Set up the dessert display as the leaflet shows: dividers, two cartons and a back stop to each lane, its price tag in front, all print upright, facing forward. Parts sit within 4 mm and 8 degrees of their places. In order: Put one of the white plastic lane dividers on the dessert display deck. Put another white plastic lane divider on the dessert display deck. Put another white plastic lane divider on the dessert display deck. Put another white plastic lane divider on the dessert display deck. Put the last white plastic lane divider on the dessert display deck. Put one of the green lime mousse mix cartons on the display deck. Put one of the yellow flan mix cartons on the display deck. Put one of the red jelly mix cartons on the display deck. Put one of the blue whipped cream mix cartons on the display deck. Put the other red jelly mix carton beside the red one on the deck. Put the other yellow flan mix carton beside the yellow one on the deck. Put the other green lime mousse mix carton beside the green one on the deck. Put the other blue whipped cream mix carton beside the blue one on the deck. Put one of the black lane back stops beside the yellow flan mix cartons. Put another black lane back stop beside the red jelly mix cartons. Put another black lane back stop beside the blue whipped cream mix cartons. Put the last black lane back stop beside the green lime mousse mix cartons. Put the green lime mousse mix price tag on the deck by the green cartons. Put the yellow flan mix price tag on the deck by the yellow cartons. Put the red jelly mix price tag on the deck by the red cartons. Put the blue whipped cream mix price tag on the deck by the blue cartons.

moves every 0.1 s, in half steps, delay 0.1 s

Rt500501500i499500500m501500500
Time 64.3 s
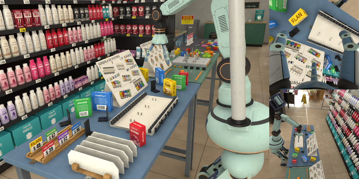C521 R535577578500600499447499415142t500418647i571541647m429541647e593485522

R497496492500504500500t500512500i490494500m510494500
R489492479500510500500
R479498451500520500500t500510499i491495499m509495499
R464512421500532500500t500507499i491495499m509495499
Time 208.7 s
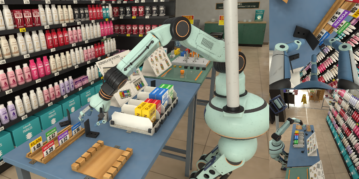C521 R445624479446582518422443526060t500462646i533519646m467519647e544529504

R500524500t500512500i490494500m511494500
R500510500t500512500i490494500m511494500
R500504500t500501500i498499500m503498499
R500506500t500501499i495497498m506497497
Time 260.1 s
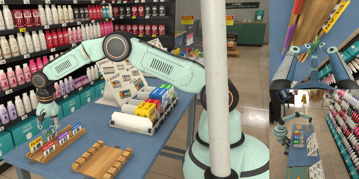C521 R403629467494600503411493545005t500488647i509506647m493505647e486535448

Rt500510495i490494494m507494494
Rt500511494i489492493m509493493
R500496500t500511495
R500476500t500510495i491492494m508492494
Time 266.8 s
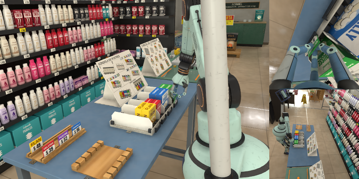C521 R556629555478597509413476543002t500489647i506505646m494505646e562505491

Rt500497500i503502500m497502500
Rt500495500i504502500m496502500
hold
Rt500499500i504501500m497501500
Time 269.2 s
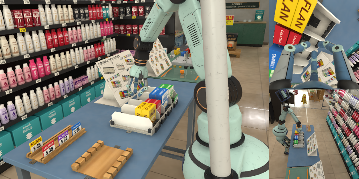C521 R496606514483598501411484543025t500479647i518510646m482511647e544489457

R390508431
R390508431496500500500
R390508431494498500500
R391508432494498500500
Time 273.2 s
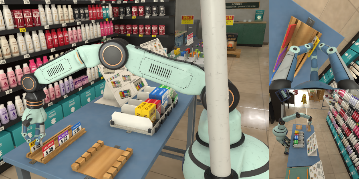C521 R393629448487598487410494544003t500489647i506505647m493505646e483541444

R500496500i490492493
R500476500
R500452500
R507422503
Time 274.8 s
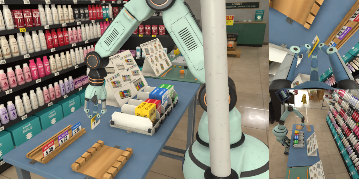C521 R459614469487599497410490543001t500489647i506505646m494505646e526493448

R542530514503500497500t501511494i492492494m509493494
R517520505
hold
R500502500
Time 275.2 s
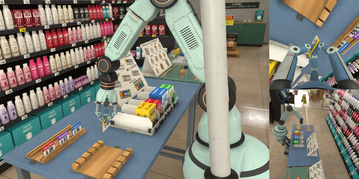C521 R465619470488599498410490542001t500490647i506505646m494505646e527493449

hold
hold
hold
B496502500
B485507500
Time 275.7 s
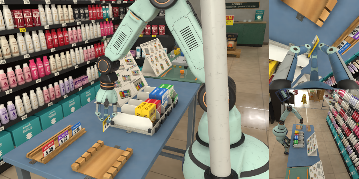C521 R465619470488599498410490542001t500490647i506505646m494505646e527493449

B470514500
B460519500
B459520500
B467516500
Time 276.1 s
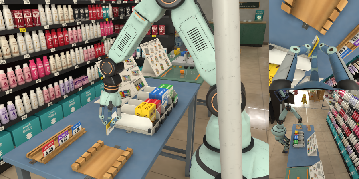C521 R473619458488599498410490542001t500490647i506505646m494505646e536494434

B482508500
hold
hold
hold
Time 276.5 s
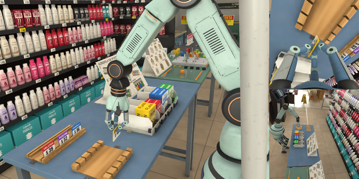C521 R477618451488599499410490542001t500490647i506505646m494505646e539493430

Rt501511494m508493494
Rt501511495i493492495
Rt501511495
Rt501511495
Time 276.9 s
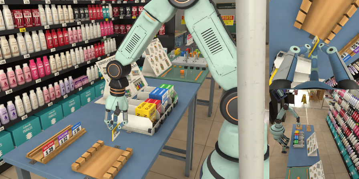C521 R477619452488599498410490542001t500489647i507504646m494505646e539493430

Rt501511494m508493495
Rt501511494
Rt501511494
R504486501t501511494
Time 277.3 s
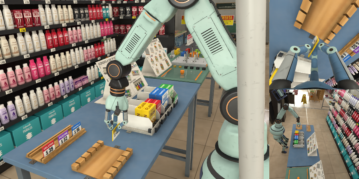C521 R477619452488599498410490542001t500490647i507504646m494505646e539493430

R509466504t501511494
R540458513503500499500t501511494
R582464528504500500500t501511494
R610472537506500500500t501511494
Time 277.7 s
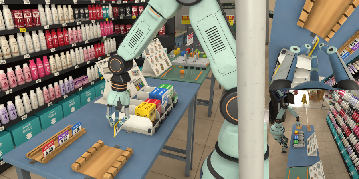C521 R483612454488599500410490542001t500490647i507504646m494505646e549488427

R621480541507500498500t501511494
R622486546505500498500t501511495
R619490553507500498500t501511495
R603490571508502497500t501511495
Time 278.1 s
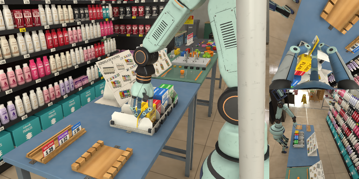C521 R509608463488599504410487542001t500489647i507504646m494505646e564483422

R585490589508502497500t501511494
R563508591506500496500t501511494
R537536577t501511494
R515552549503500497500t501511494
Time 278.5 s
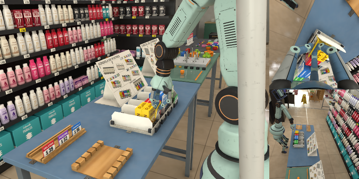C521 R525608480488599508410486541001t500490647i507504646m494505646e563484427

R505556521t501511494
R500540504t501511494
R500518500t501511494
Rt501511494
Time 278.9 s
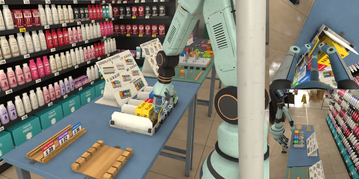C521 R526618485489599509410487541001t500489647i507504646m494505646e559487434

Rt501511494i494492495
Rt501511494
R499508502t501511494
R497520503501502503500t501511494
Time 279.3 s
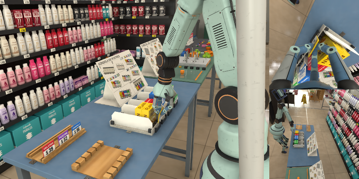C521 R526619485489599509410487541001t500489647i507504646m494505646e558487434

R497528503t501511494
R497530503501502503500t501511494
R497522503t501511494
R497508501500502500500t501511494
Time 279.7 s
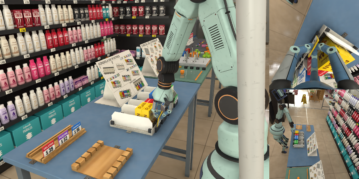C521 R526624486488599510411485542001t500489647i507504646m494505646e555489439

R496500500t501511494
R493500502t501511494i493493495
R492502499496500500500t501511494
R491502494488500502500t501511494m507492494
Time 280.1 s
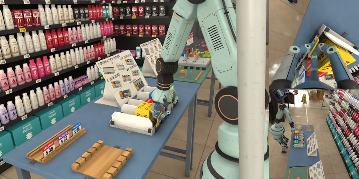C521 R524625486488599509411485543001t500489647i507504646m494505646e555490440

R494504498481500503500t501511494
R499508504479500505500t501511495m507492495
R502512507482500508500t501511494
R503514510489500513500t501511494
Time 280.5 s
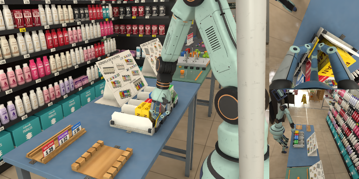C521 R523626486484599496412488545001t500489647i507504646m494504646e554492445

R503516508495500517500t501511495
R502516505501500520500t501511495
R501512503504500517500t501511495
Rt501511495
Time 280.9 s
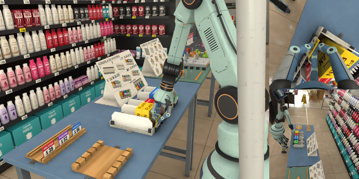C521 R523629487471596495414477545001t500490647i506505646m494505646e555494450

Rt500510495i490493493m510493493
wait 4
Rt500508496i492494495m508493495
Rt500503498i498497498m501497498
Rt500497500i505501500m495501500
Rt500495500i507502500m493502500
Ri507502500m493502500
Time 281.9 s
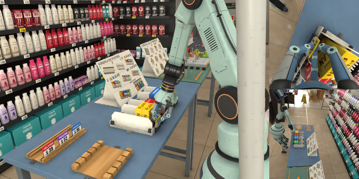C521 R523629487471596495414476545006t500488647i508506646m492506646e555494450

Rt500497500i506501501m494502501
Rt500499500i502500501m498501501
hold
R503488499i499500500m501499500
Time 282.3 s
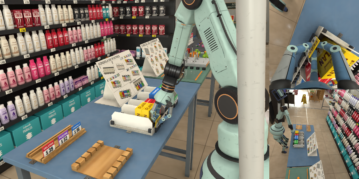C521 R523629487471596496414476545016t500484647i514508647m486508647e555494450

R508470497t500499500i500501500m499500500
R510454495t500495500i504503500m496502500
R510442495m495503500
R501426492
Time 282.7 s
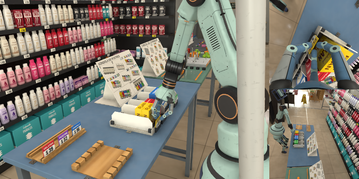C521 R525623487471595496414476545018t500483647i515508647m485508647e558491445

R488408487501500498500m498501500
R462420466501500496500
R432454437500500494500
R408486423500500494500
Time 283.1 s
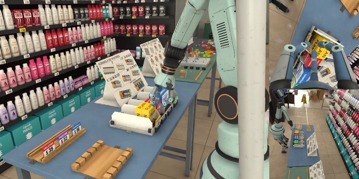C521 R520605481473596497414477545026t500479647i518510647m482511647e564484426

R398504426502500494500
R391514433500500496500
R385516442500500496500
R380516451502498494500
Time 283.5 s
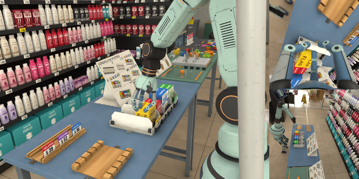C521 R498606466478598498413481545026t500479647i518510647m482510647e557486427

R376516454502498494500
R378516456500500496500
R378516461500500496500
R375518464501500496500
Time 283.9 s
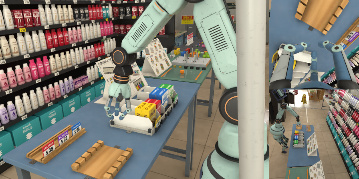C521 R472609457484599499412486545026t500479647i518510647m482510647e540493430

R374518466501500496500
R374518466502500494500
R375518468502500494500
R377518469501500496500
